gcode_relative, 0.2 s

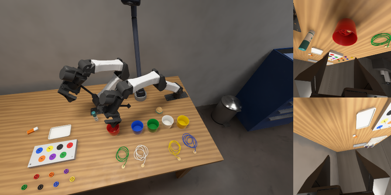R 69 -457 202, -13 -74 -66, 99 -15 -2, 75. L 262 -245 126, 21 -57 -80, 94 34 0, 75. Camera 723 -166 841, -63 19 -75, 26 97 3

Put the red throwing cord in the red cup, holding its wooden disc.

T2 G91 G1 X-0.1 Y1.1 Z13.4 A-0.8 B-0.4 C0.1 S74.6
